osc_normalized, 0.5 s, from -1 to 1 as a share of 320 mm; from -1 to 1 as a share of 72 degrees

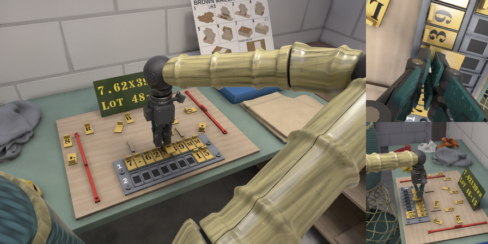R 595 -114 78, 0 1 -100, -81 -59 -1, 5. Base. Camera -9 -295 632, 78 15 -61, 21 -98 2

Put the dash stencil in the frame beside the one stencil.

[-0.049, -0.167, -0.027, -0.001, -0.001, 0.026, 1.00, 0.000, 0.000, 0.000]
